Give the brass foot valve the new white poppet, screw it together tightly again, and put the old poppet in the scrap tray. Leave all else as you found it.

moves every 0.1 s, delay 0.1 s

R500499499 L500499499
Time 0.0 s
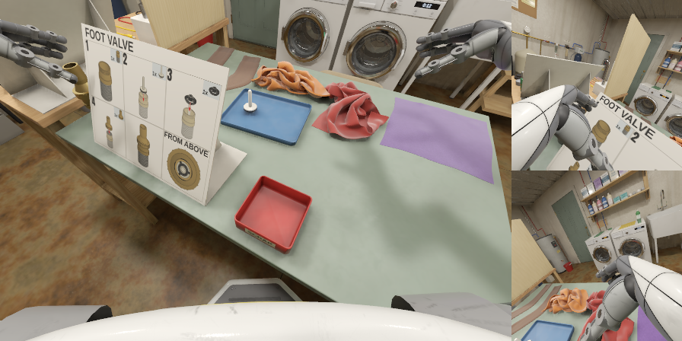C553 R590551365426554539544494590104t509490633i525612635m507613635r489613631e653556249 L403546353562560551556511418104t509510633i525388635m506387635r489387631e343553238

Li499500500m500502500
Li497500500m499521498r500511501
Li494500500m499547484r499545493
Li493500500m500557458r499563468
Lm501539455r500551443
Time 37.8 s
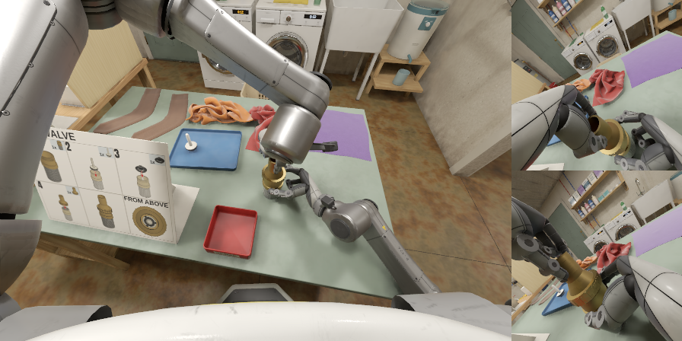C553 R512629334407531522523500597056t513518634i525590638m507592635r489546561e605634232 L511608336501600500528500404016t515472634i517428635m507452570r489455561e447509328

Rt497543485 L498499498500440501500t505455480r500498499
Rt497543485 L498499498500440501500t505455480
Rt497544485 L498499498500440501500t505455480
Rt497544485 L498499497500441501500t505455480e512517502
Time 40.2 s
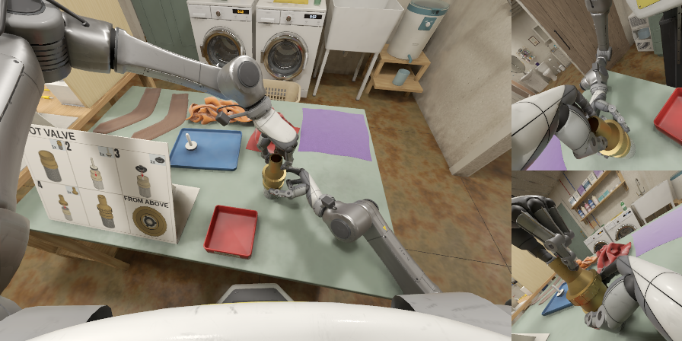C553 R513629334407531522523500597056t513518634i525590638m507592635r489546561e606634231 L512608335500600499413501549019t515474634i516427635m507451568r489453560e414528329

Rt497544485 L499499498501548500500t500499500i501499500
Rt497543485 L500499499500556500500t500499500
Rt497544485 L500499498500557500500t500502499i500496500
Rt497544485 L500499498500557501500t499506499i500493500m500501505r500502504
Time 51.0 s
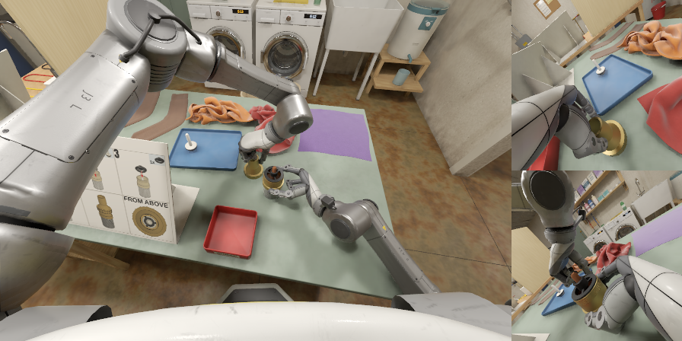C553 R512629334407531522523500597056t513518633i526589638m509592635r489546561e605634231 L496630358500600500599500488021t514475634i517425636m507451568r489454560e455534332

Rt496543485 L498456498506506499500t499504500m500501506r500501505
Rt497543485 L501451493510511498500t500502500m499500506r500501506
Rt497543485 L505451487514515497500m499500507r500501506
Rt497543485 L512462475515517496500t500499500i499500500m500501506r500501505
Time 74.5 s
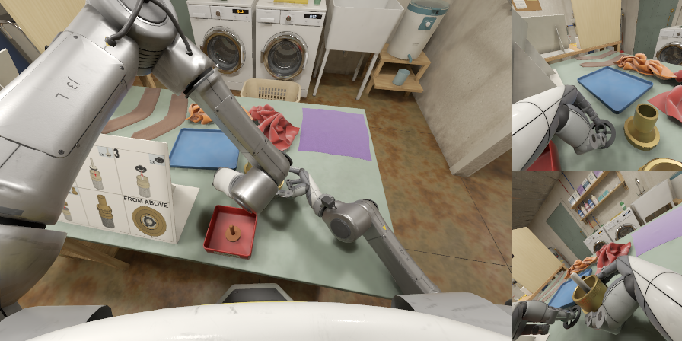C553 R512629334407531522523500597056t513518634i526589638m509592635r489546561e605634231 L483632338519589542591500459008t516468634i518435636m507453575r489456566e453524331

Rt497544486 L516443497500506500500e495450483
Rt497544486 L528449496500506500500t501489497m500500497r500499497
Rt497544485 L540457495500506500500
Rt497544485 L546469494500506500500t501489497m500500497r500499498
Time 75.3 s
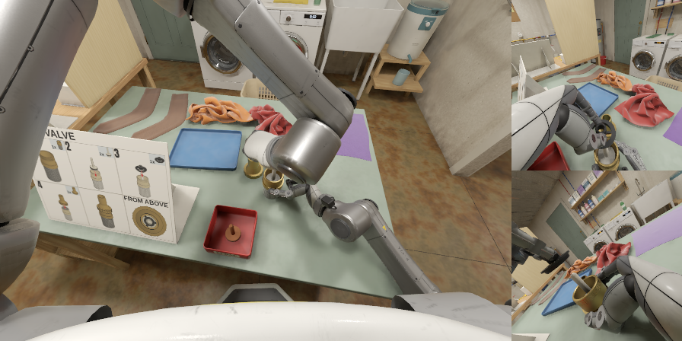C553 R512629334407531522523500597056t513518634i526589638m509592635r489546561e605634232 L510601335525589537582500443008t516467634i517435636m507452568r489453560e462501322

Rt498544485
Rt498544485
Rt498544485 L499499498
Rt498544485
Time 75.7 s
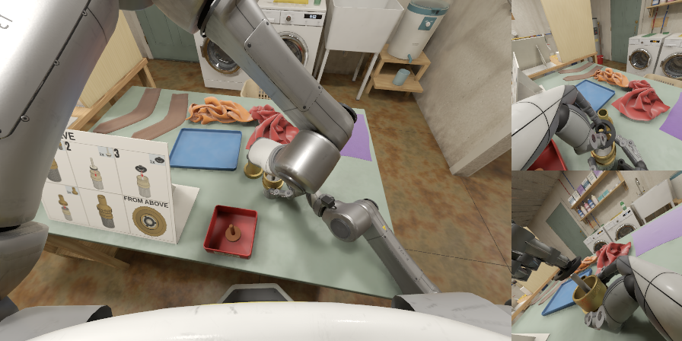C553 R512629334407531522523500597056t513518634i526589638m509592635r489546561e605634231 L511605335526589537581500442008t516467634i517435636m507452568r489453560e463503322

Rt498544485 L499503499
Rt498544485 L498508498
Rt498544485 L498513498
Rt498544485 L498516498
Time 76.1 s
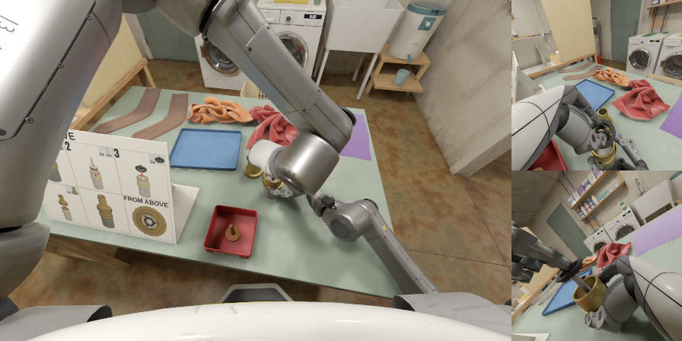C553 R512629334407531522523500597056t513518634i526589638m509592635r489546561e605634232 L511607335526589537581500442008t516467634i517435636m507452568r489453560e464504322

Rt498544485 L499516499
Rt498544485 L499514499e507510502
Rt499544485 L499512499
Rt499544485 L499510498
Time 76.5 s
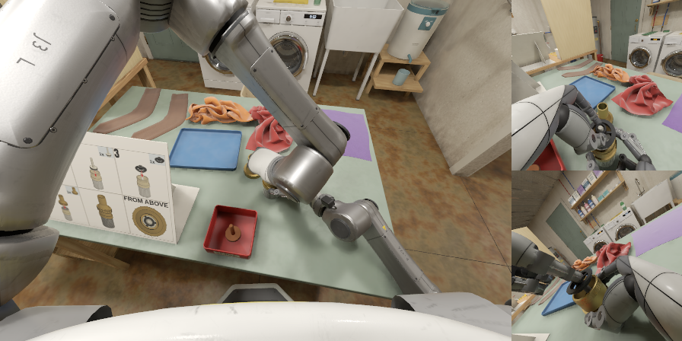C553 R512629334407531522523500597056t513518634i526589638m509592635r489546561e605634231 L511614335526589537581500442008t516467634i517435636m507452568r489453560e467510324

Rt499544485 L499506498
Rt499544485
Rt499544485
Rt499544485
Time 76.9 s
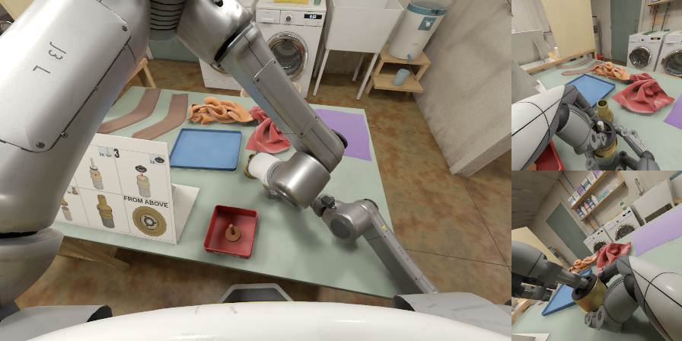C553 R512629334407531522523500597056t513518634i526589638m509592635r489546561e605634232 L511616334526589537581500442008t516467634i517435636m507452568r489453560e468511324

Rt499544485 Lt502490497i501510497
Rt499544485m497468489 Lt501495499i500504499
Rt499544485 L499500499500498500500t500501500i500499500
Rt500544485 L499499499
Rt500544486i499492500m499468490 L499498499500498500500t500501500
Rt500544486 L499490499t500501500i500499500
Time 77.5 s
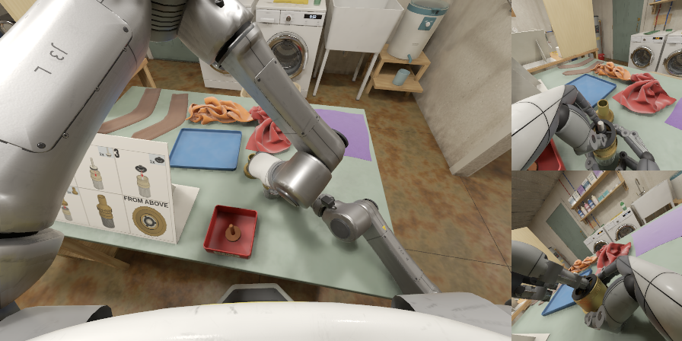C553 R512629334407531522523500597056t513518634i526589638m507592635r489546561e605634232 L511616334526589537582500443010t515469634i517433636m507452568r489453560e468512324

Rt500544486 L499479499500499500500t500502500i500498500
Rt500544485 L497469503498496501500t499506500i500494500m500500502r500501502
Rt500544485 L494465508494492503500t498508500i499490500r500502505
Rt499544485 L487474522491489505500t498510500i499489500m500502508r500501506
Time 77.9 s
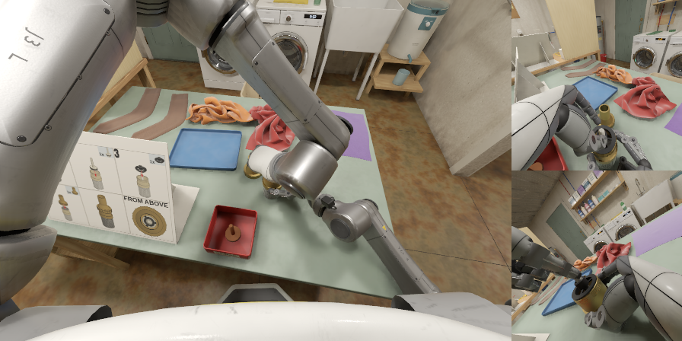C553 R512629334407531522523500597056t513518634i525590638m507592635r489546561e605634232 L510609335524590537584500446014t515472634i517431636m507452568r489453561e465506323

Rt499544485 L478490537488486506500t498510500i499489500m499502508r500501506
Rt499544485 L473506543486484506500t499509500i500490500m499501508r500501505
Rt499544485 L474515542485483506500t499505500r500502504
Rt499544485 L481526531485483504500t500501500r500501503
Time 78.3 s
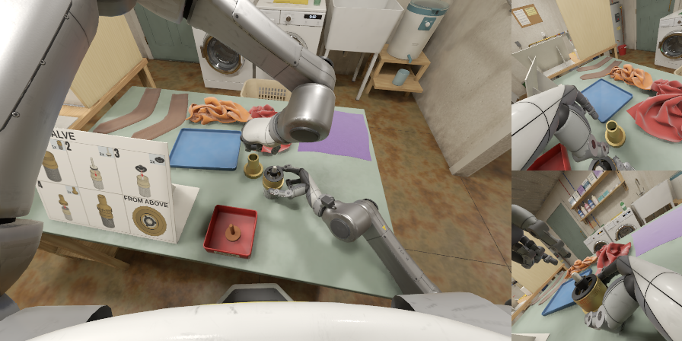C553 R512629334407531522523500597056t513518634i525589638m507592635r489546561e605634232 L502604348510597524593500464033t513484634i516416636m507454577r489455568e453506326

Rt499544485 L488535519486484503500m500499501
Rt499544485 L494536509489487502500
Rt499544485 L498529503493491501500
Rt499544485 L499517500496495500500
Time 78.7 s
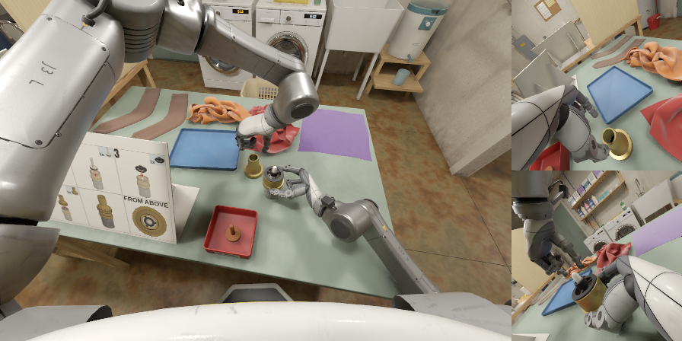C553 R512629334407531522523500597056t513518634i525589638m507592635r489546561e605634231 L496618357501600504599500487036t513485634i517413636m506453580r489456571e453523331

Rt499544485
Rt499544485
Rt499544485
Rt499544485 L499499499
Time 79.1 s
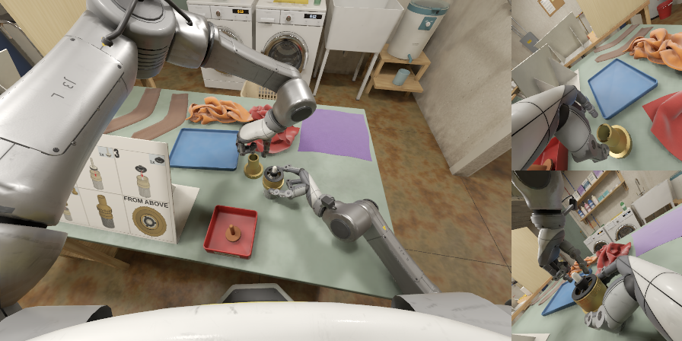C553 R512629334407531522523500597056t513518634i525590638m507592635r489546561e605634231 L496622358500600500600500492036t513485634i517413636m506453580r489456571e453527332

Rt499544485
Rt499544485 L499501499t500499500i499502500
Rt499544485 L499508498t501496500i500505500
Rt499544485 L499514498i500505500
Rt499544485 L499516499i500506500
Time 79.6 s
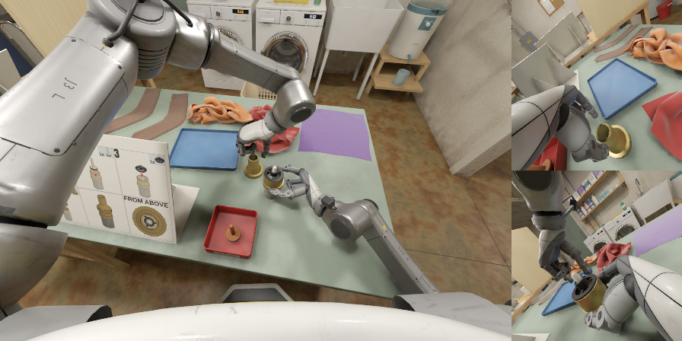C553 R512629334407531522523500597056t513518634i525589638m507592635r489546561e605634231 L496625357501600500600499492032t513483634i516416636m506453580r489456571e454530332

Rt499544485 L498516499t501497500i500506500
Rt499544485 L498515499i500507500
Rt499544485 L499513499t501496500i500507500
Rt499544485 Lt501496500i500507499
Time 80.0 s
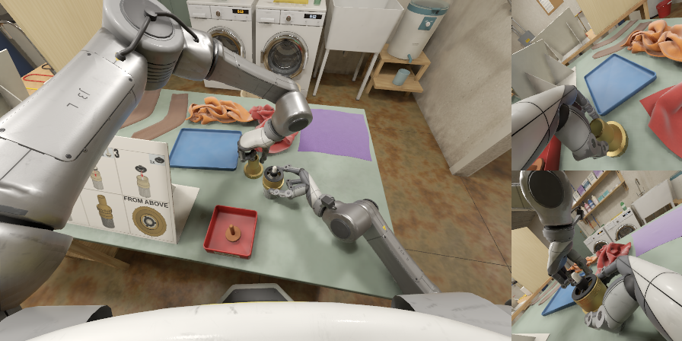C553 R512629334407531522523500597056t513518634i525589638m507592635r489546561e605634231 L495631358500600500600500492026t514480634i516423636m507453580r489456571e455534333

Rt499544485 Lt501496500i500507499
Rt499544485 L499499498t501496500i500506500
Rt499544485 Lt500498499i500503499
Rt499544485 Lt501487497i502513496m500500498r500500498
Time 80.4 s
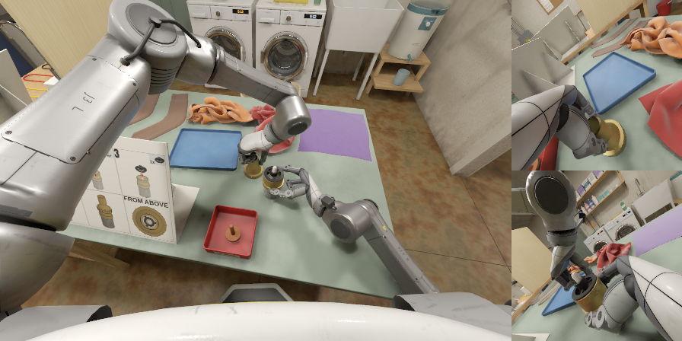C553 R512629334407531522523500597056t513518634i525589638m507592635r489546561e605634231 L495633357501600500600500492020t514476634i517429636m507453580r489456571e455535333

Rt499544485 Lt502476494i503522492m500500496r500500497
Rt499544485 Lt502471492i504527490r500500497
Rt499544485 Lt502472492m500500497r500500497
Rt499544485 Lt503472491i505528489m500500497r500500497
Rt499544485 Lt502472491m500500497r500500497
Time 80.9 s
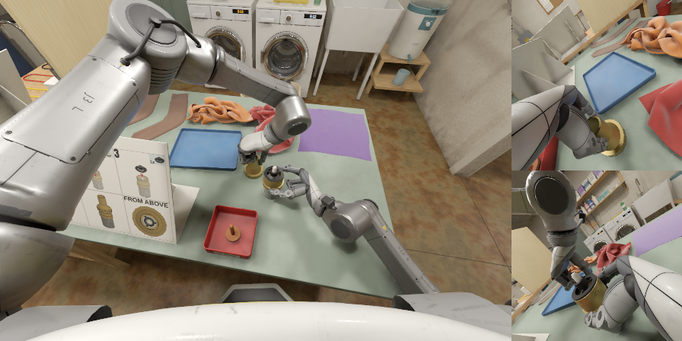C553 R512629334407531522523500597056t513518634i525589638m507592635r489546561e605634231 L496633357501600500600499492017t514474634i516430635m507453575r489456567e455535333

Rt499544485 Lt502472491m500500497r500500497
Rt499544485 L499494499500498500500t502472491m500500497r500499497
Rt499544485 L499482499500490500500t502472491m500500497r500499497
Rt499544485 L499468499500478500500t502472491m500500497
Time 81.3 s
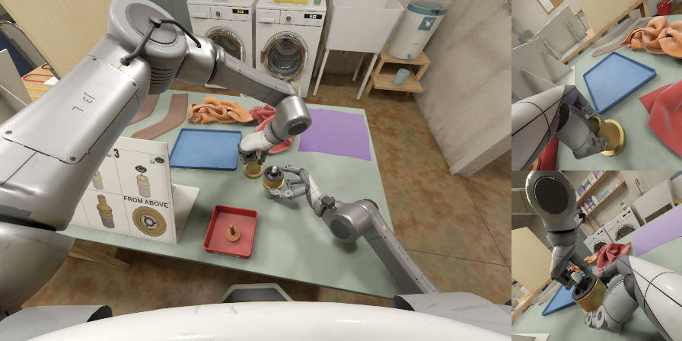C553 R512629334407531522523500597056t513518634i525589638m507592635r489546561e605634231 L495633357500600500600500493017t515474634i516430635m507452572r489456564e455535333

Rt499544485 L499456499500464500500t502472491m500499497r500499498
Rt499544485 L500453499500455500500t502472491
Rt499544485 L501454496500451500500t502472491r499499499e492495501
Rt499544485 L504457492499450500500t502472491e489496501
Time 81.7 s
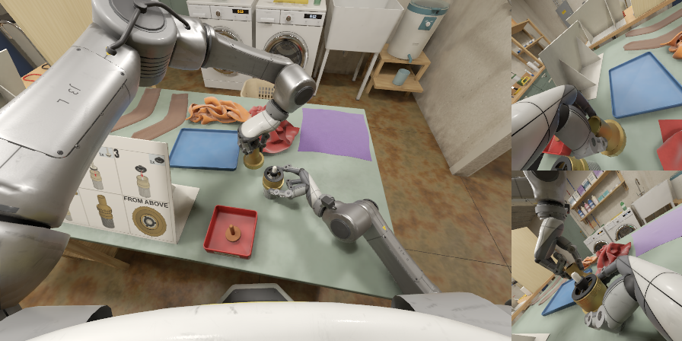C553 R512629334407531522523500597056t513518634i525589638m507592635r489546561e605634231 L496614357500600501588499548018t515474634i516430635m507452568r489454561e451530333

Rt499544485 L507459486499449500500t502472491e483495501
Rt499544485 L511463481499449500500t502472491r500499500
Rt499544485 L515466475499450500500t502472491
Rt499544485 L518470471499450499500t502472491
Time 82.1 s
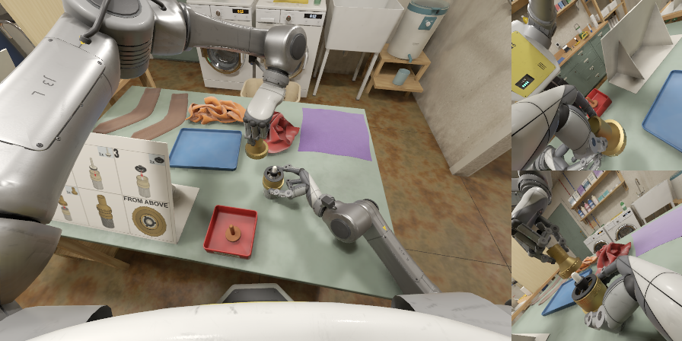C553 R512629334407531522523500597056t513518634i525589638m507592635r489546561e605634231 L499600352499600501540500592018t515474634i516430635m507451568r488454560e444527333

Rt499544485 L520473469500449499500t502472491
Rt499544485 L519479471499449499500t502472491e462485494
Rt499544485 L516490475499449498500t502472491e460487492
Rt499544485 L511503481499451498500t502472491e460491491
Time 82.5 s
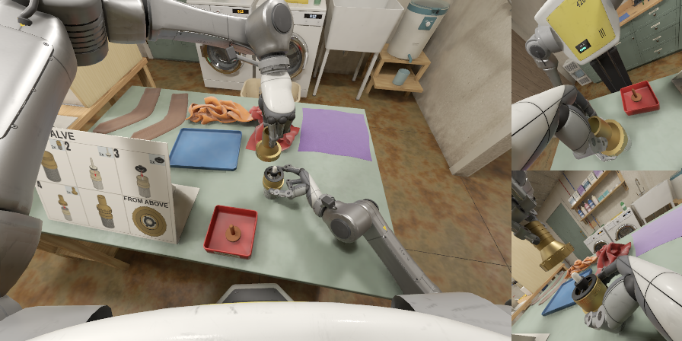C553 R513629334407531522523500597056t513518634i525589638m507592635r489546561e605634231 L508589340498600501467499594018t515474634i517430635m507451568r489453560e429521331

Rt499544485 L506513487499456498500t502472491
Rt499544485 L502517493500466498500t501472491
Rt499544485 L500510497500482498500t501472491
Rt499544485 L500502498500494498500t501472491
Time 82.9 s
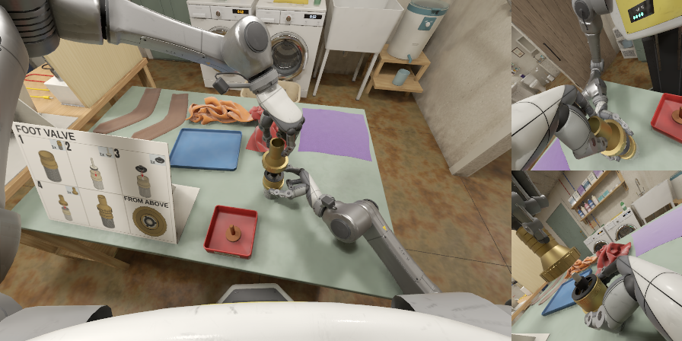C553 R513629334407531522523500597056t513518634i525589638m507592635r489546561e606634231 L512595335499600500416499554018t515474634i517430635m507451568r489453560e416518327

Rt499544485 Lt501472491
Rt499544485 Lt501472491
Rt499544485 L499500499t501472491
Rt499544485 L499505499t501472491
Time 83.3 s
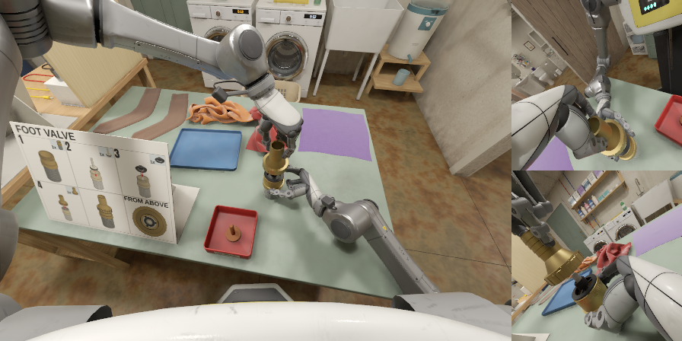C553 R513629334407531522523500597056t513518634i525589638m507592635r489546561e605634231 L512595335500600500415500552018t515474634i517430635m507451568r489453560e415518327

Rt499544485 L500510498t501472491
Rt499544485 L500514498t501472491
Rt499544485 L499516499t501472491
Rt499544485 L499516499t501472491
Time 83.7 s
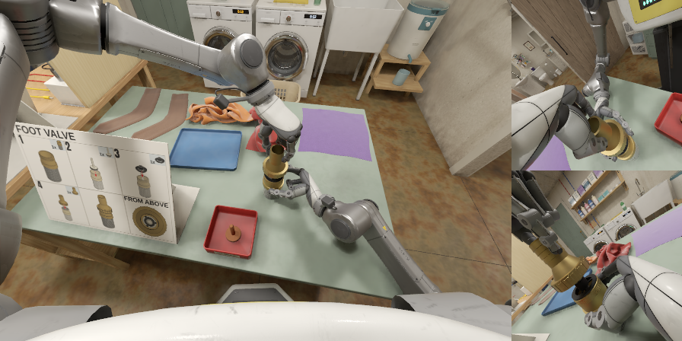C553 R513629334407531522523500597056t513518634i525589638m507592635r489546561e605634231 L512601335500600499415500552018t515474634i517430635m507451568r489453560e416522329

Rt499544485 L499513499t501472491
Rt499544485 L499511498t501472491
Rt499544485 L499508498500502500500t501472491
Rt499544485 L499503498500507500500t501472491
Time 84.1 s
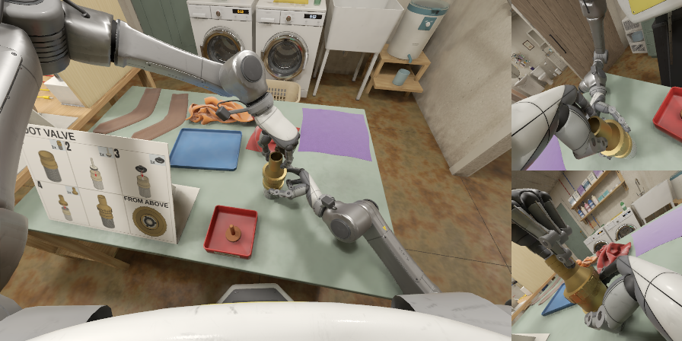C553 R513629334407531522523500597056t513518634i525589638m507592635r489546561e605634231 L512607335500600499415500553018t515474634i517430635m507451568r489453560e417526330

Rt499544485 L499500498500517500500t501472491
Rt499544485 L499500498500535500500t501472491
Rt499544485 L499500498500549500500t501472491
Rt499544485 L499500498500555500500t501472491
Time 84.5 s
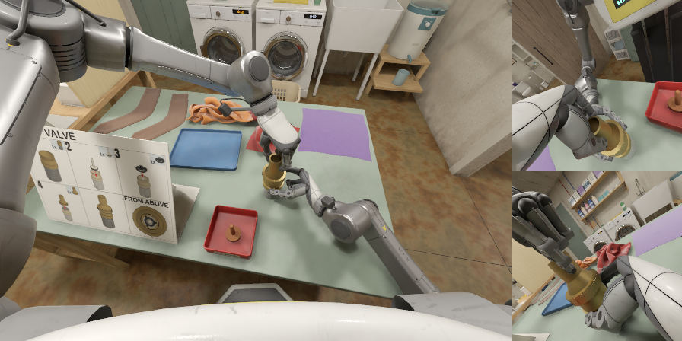C553 R513629334408531522523500597056t513518634i525589638m507592635r489546561e605634231 L512608335500600500440501580018t515474634i516430635m507451568r489453560e426531333

Rt499544485 L499500497501557501500t501472491
Rt499544485 L498500497501557501500t501472491
Rt499544485 L498500498500557501500t501472491
Rt499544485 L498500498500557502500t501472491e549490494
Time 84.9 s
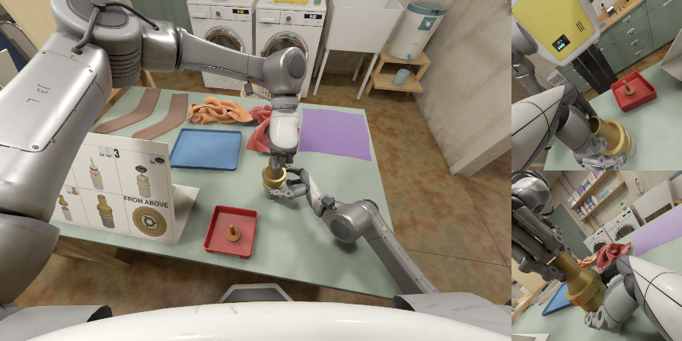C553 R513629334407531522523500597056t513518634i525589638m507592635r489546561e605634231 L512608334501600500509500600018t514474634i516430635m507451568r489453560e441533334

Rt499544485 L498500498501557502500t501472491
Rt499544485 L498499498501557501500t501472491
Rt499544485 L497500499501557501500t501472491
Rt499544485 L497500499501557501500t501471491
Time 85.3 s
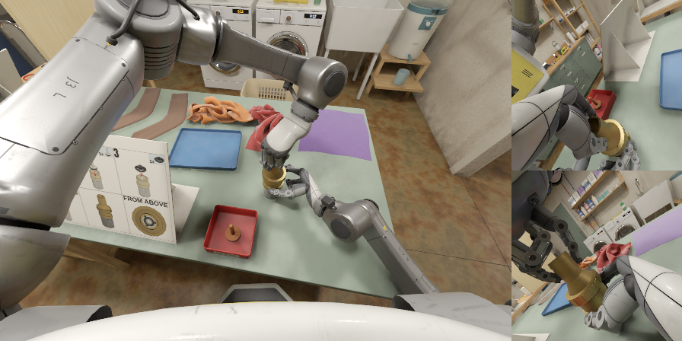C553 R512629334407531522523500597056t513518634i525589638m508592635r489546561e604634231 L511607335501600500586499551018t514475634i517430635m507451568r489453560e460525330

Rt499544485 L498499499501557501500t501471492
Rt499544485 L499500500501557501500t501471492e507475492
Rt499544485 L498500500501557501500t501471491
Rt499544485 L498500500501557501500t500471491
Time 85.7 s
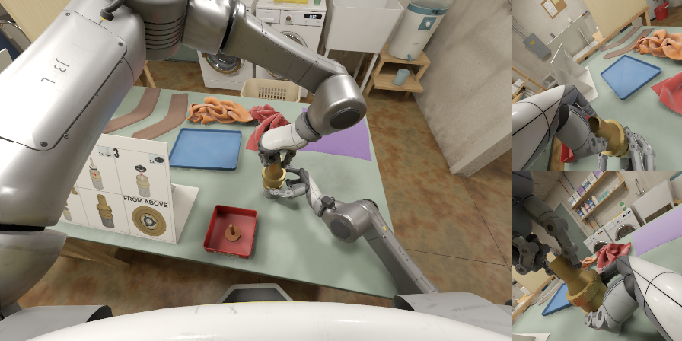C553 R512629334407531522523500597056t513518634i525589638m508592635r489546561e605634231 L511608335500600500598500479018t514475634i517430635m507451568r489453560e462517328

Rt499544485 L499500500501557500500t500471491
Rt499544485 L499500500501557500500t500472491
Rt499544485 L499500499500557500500t500472491
Rt499544485 L499499499500557500500t500471491e461485498
